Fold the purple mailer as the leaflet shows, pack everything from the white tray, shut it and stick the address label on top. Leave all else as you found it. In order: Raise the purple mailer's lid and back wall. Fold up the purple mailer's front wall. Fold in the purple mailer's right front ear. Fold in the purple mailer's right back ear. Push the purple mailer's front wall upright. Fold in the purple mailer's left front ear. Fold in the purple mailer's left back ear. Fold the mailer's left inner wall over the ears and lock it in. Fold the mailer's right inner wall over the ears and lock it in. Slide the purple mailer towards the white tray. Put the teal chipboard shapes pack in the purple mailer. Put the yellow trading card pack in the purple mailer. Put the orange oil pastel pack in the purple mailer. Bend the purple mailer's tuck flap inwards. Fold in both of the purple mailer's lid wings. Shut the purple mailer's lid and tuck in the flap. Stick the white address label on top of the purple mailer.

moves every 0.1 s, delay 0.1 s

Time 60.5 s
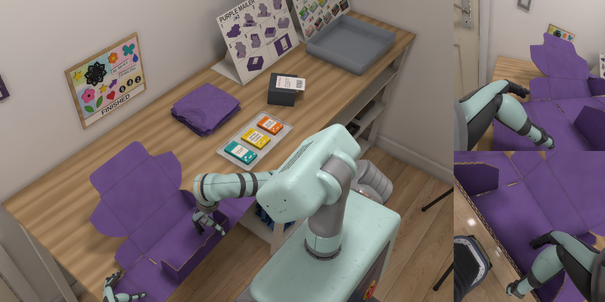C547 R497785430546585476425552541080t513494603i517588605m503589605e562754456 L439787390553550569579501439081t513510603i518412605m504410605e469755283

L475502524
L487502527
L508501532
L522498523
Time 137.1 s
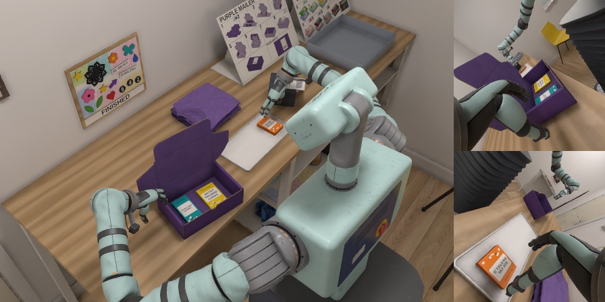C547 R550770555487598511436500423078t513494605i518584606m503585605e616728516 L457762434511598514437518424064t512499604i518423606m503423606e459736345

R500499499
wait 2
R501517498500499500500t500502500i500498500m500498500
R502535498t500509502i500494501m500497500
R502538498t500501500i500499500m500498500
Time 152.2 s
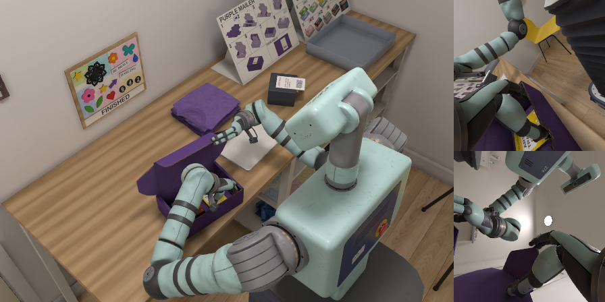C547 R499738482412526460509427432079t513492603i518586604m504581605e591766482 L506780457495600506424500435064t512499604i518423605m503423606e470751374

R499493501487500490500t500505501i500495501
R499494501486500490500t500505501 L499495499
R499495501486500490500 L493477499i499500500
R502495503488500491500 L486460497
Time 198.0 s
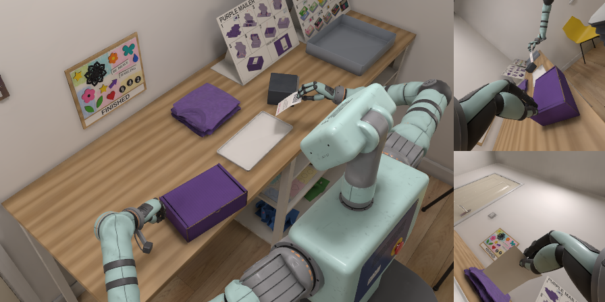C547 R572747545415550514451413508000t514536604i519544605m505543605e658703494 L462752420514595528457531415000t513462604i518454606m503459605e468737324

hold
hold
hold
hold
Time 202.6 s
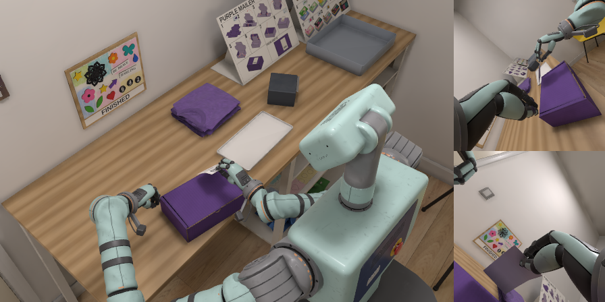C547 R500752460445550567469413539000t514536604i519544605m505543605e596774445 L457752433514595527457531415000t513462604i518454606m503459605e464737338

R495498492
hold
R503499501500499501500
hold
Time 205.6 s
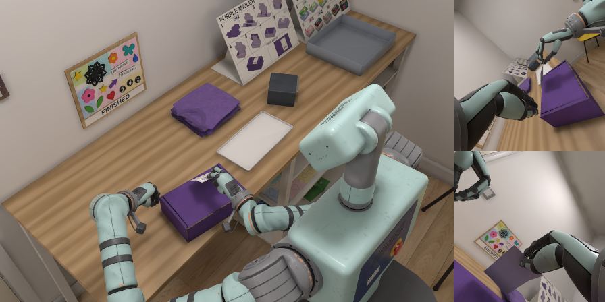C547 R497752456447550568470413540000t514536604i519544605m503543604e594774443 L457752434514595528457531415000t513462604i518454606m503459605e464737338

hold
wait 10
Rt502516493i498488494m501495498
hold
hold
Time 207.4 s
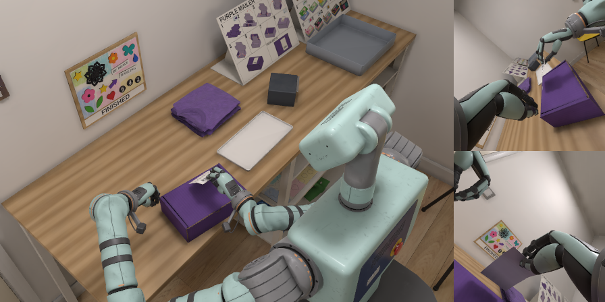C547 R497752456447550568470413540000t514535604i521542604m504544605e594774443 L457752434514595528457531415000t513462604i518454606m503459605e464737338

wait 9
Rt504517492i496489494
hold
hold
hold
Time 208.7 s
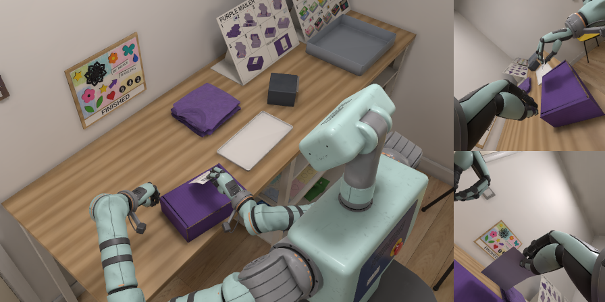C547 R497752456447550568470413540000t514535604i520542604m504544605e594774443 L457752434514595528457531415000t513462604i518454606m503459605e464737338

hold
hold
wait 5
R501503499501499499500 L507500507499501500500
R501508499 L513503514499502501500
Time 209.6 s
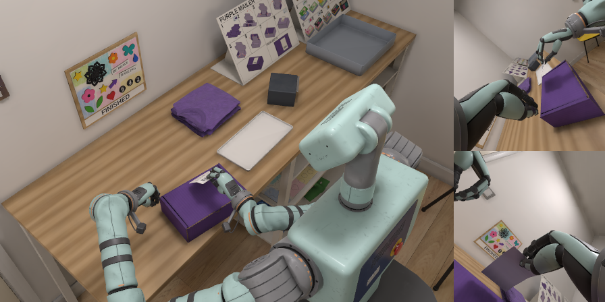C547 R497752456447550568470413540000t514535604i520542604m504544605e594774443 L458752435514595527456531415000t513462604i518454606m503459605e464737340

R502510499500499499500 L515504516499502501500
R502509499 L515503516498501501500
R503509498 L515504516498501501500
R504508496 L514503515499501501500
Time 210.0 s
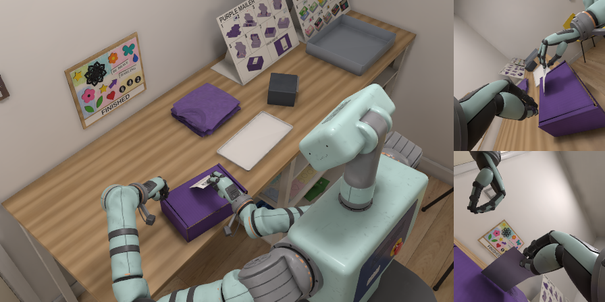C547 R497757456447550568468414539000t514535604i520542604m504544605e596774444 L464755442514596524454528416000t513462604i518454606m503459605e464738346

R505508495 L514504515499501501500
R505508496 L514504516499501501500
R504508496 L515504516499502501500
R504508496 L515504516498502501500
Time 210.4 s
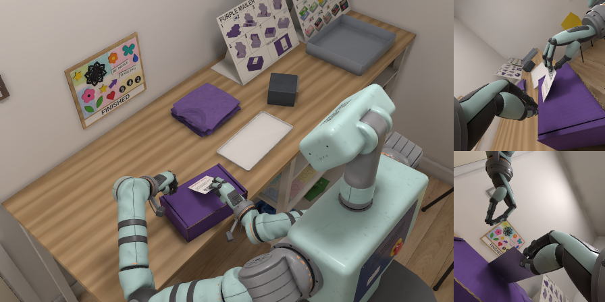C547 R499761454447550568468414539000t514535604i520542604m504544605e598775443 L470758449513597522452526416000t513462604i518454606m503459605e465739353

R504508496 L514503516
R504509497 L515504515499501501500
R504509497 L515504515499502502500
R503509497 L515504516
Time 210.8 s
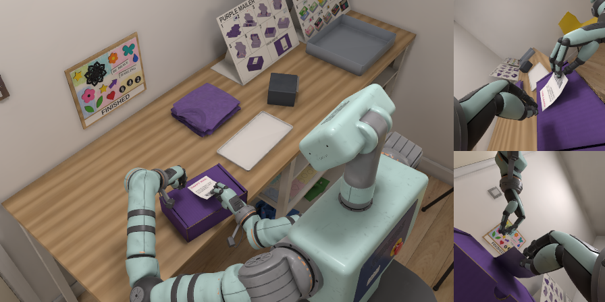C547 R500766452447550568468414539000t514535604i520542604m504544605e600775442 L475760456512597519449523417000t513462604i518454606m503459605e466740360

R503509498 L514503516499501501500
R503508498 L514505515498501501500
R502504499 L518510515
L521516515
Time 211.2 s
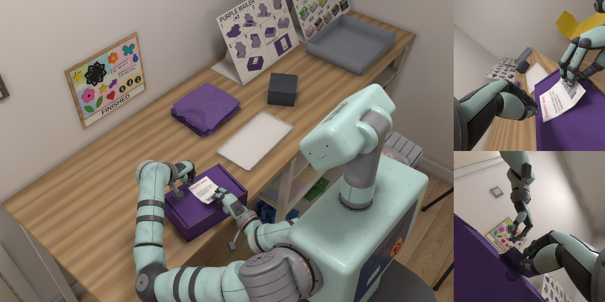C547 R501770452447550568468414539000t514535604i520542604m504544605e601775442 L482764463511598517448521417000t513462604i518454606m503459605e469740367

L520519513e515514512
L516518510e514513510
L510515506
Rt505518492m500492495 L504512501
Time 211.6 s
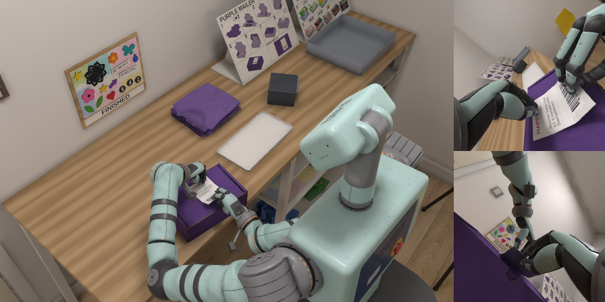C547 R501770452447550568468414539000t514535604i520542604m504544605e601775442 L488772468511598517448521417000t513462604i518454606m503459605e474746371

L501506499
Lt501485493i499511495m501505497
Lt504472484i498521489m501510494
Lt505466476i497525485m501513492
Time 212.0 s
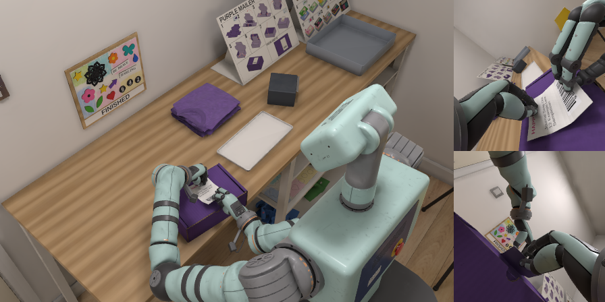C547 R501770452447550568468414539000t515535604i520543604m504543604e601775442 L488773468511598518448521417000t513459603i518455605m504460604e475746371

Lt506468478
Lm501511494
R500499500 Li497521488
Lt506472480
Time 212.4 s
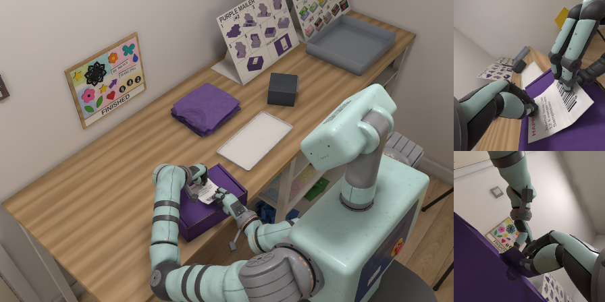C547 R501770452447550568468414539000t515535604i520542604m504543604e601775442 L489773468511598518448521417000t512454601i518458604m503461603e475746371

hold
hold
Rt502509496i498494497m500496498 Lt506477483i498517489
R500498499t500499500i500499500m500499500 Lt506480486i498515491m501509496
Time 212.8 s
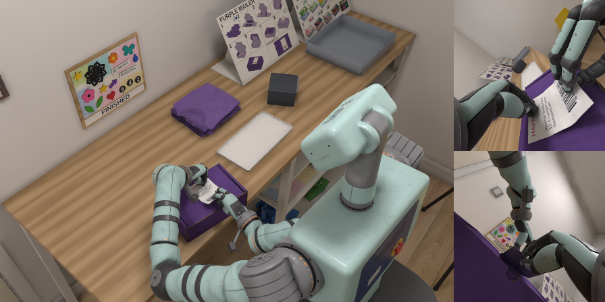C547 R501770452447550568468414539000t515535604i520543604m504543605e601775442 L489773468511598518448521417000t512450599i518462602m503462603e475746371

Ri500501500m500501500 Lt504487492i499510493m501506497
Rt500499500i500502500m500502500 Lt502494498i500505496m500500501
R500499500t501498500i500503500m500503500 Lt501502502i501500498m499496502
Rt501497500i501503500m500503500 Lt500509505i502495501m499493504
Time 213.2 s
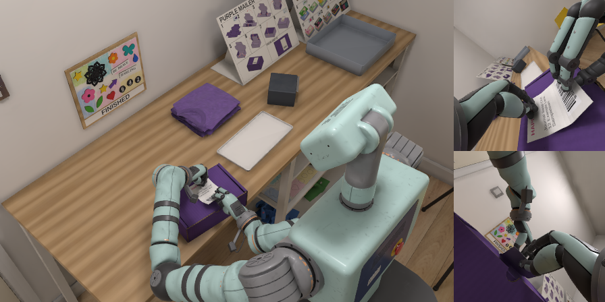C547 R501769452447550568468414539000t514533604i520544604m504545605e600775442 L489773468511598518448521417000t512451600i520461601m504466600e475746371

Rt500490500i500509501m500510500 Lt499509505i500494502
Rt499484500i500514501m500514500
Rt499483500i498512501 Lt500505502i499500501
Rt499485499i498508500 Lt501497498i499506499m499498502
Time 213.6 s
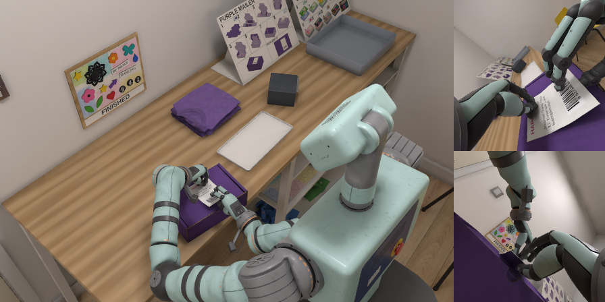C547 R500770452447550568468414539027t514519604i520558605m504559605e600775442 L488773468511598518448521417000t512452601i519458603m504465601e475746371

Rt499490499 Lt503487491i498512495m500501500
Ri499502500m499501500 Lt502493495i498508497m500499501
Rt498491500i499501500 Lt506478482i498519489m501505497
hold
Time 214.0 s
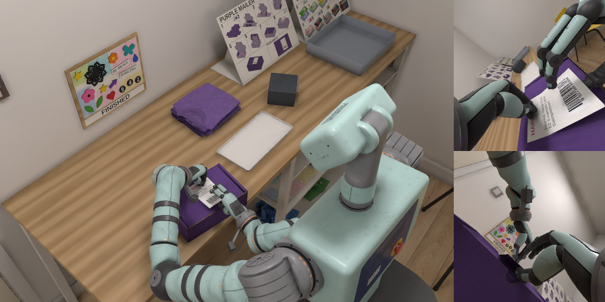C547 R500769452447550568469414539029t514518603i518560605m503560605e600775442 L488773468511598518448521417000t511450599i517462602m504466600e475746371

R502500499
R502499499t497492501 Lt504486491i500511493m500502499
Lt503493497i500506496m499499501
Lt501500502i501501499m499496502
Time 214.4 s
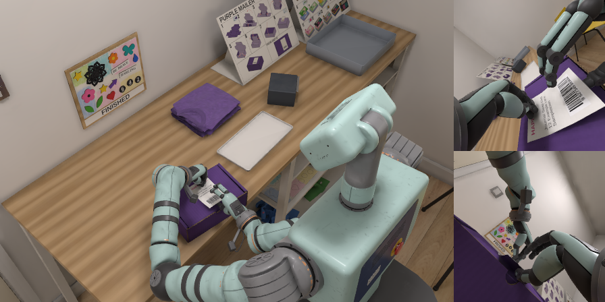C547 R500769452447551568468414539032t513516604i518560605m503560605e600775441 L488774468511598518448521417000t511449599i516464601m504467600e475746371

R503499497t498495501 Lt501507505i503496501m498493504
R507499492e503501499 L500500500t502511504i504493501m498491504
R510498488t499497501 Lt500512505
R511497487t500498500 Lt499512504i501494501
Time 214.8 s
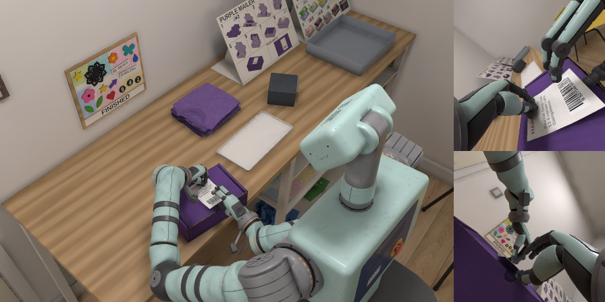C547 R503768449447550568468414539032t511515605i518560605m503560605e602776440 L488774468511598517448521417000t511451601i519459601m504465600e475746371

R515496497499498499500 L503496497t498511504i501496501
R523494513498493498500t501498500 L507489491t501497498i500505498m499498501
R528492525496491497500t501503500 L512487486t503484489i499514494m500503499
R529491528495490496500t501505500 L515493483t505478482i497518491m500507497
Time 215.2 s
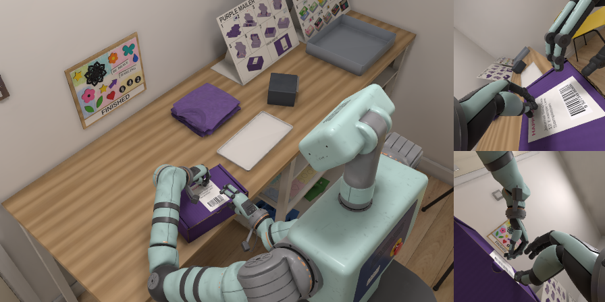C547 R511767453443554561462416539034t512514605i518560605m503560605e612776448 L491771464511598518448521417000t512448599i519461600m503463601e473746368

R529491528496490496500t501505500e534484547 L512502486t505481485i498515493m501507497
R528491528496491496500e533478550 L505509493i500514493
R523492530496490495500e531470552 L504506495t505484487
R517493532496488494500e527461555 L507493491
